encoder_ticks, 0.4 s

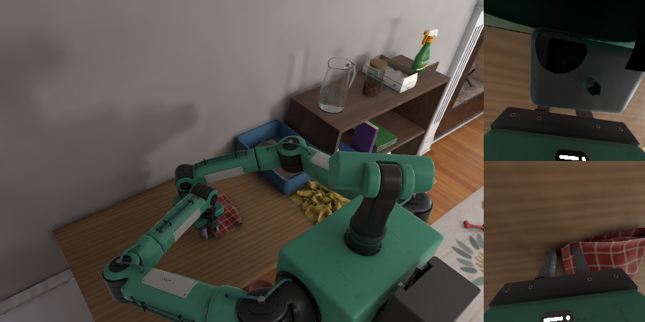R joints 83 -1 -105 56 90 -77 -122, 679 55 14, 1 -7 -100, 0 -100 7, 34. L joints 71 26 -87 95 75 -79 68, 572 44 16, 0 -12 -99, -1 -99 12, 38. Torso joints 656. Base. Camera -177 554 1158, 57 -49 -66, -62 -78 4
2996,2031,856,2682,3068,1167,663,34,2854,2343,1057,3128,2896,1146,2826,38,656,0,0,2048

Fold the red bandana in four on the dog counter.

2992,2034,856,2682,3067,1170,661,31,2850,2338,1057,3123,2895,1151,2826,28,655,0,0,2048
